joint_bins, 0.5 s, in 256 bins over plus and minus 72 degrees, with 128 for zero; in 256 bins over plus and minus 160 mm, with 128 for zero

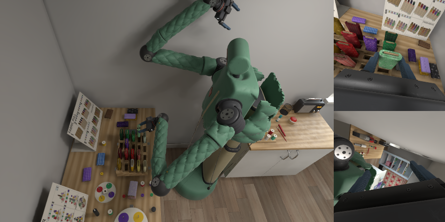R joints 94 -5 3 133 11 75 54, 113 -289 966, -82 -23 -52, -30 -60 74, 110. L joints 52 39 -90 128 -2 -97 95, 628 79 206, 80 13 -58, 16 -99 0, 55. Torso joints 901. Base. Camera 485 950 1462, -3 -65 -76, -99 -7 10

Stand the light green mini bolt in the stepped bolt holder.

128 128 128 128 128 128 128 255 123 127 123 118 121 137 133 105 129 128 128 128
